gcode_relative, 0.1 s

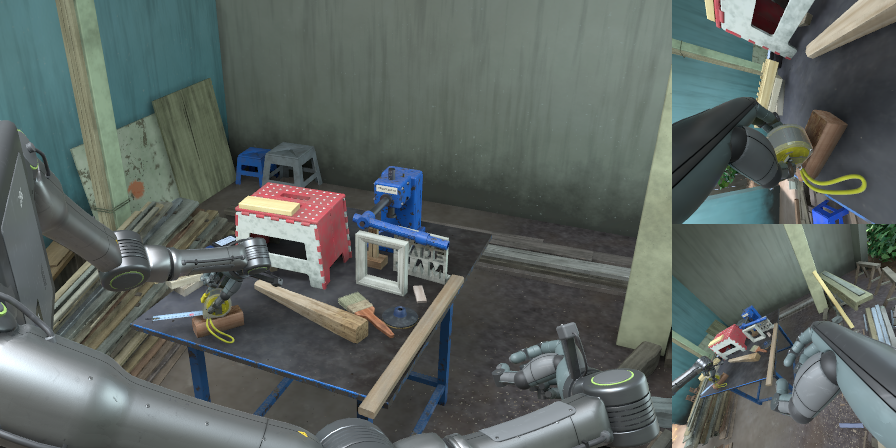R 776 -137 1129, -50 73 -47, 86 50 -12, 12, tips 20 35 129, 21 77 130, 8 52 88, -12 48 78, -26 46 71. L 439 708 801, -57 5 -82, -9 -100 0, 32, tips 15 -31 148, 28 -80 149, 9 -81 149, -12 -51 67, -26 -49 60. Camera 281 -849 1796, 28 85 -45, 95 -32 -2

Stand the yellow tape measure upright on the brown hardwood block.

T1 G91 G1 X0.0 Y0.0 Z0.0 A0.0 B0.0 C0.0 S11.5
T2 G91 G1 X0.0 Y0.0 Z0.0 A0.0 B0.0 C0.0 S16.9
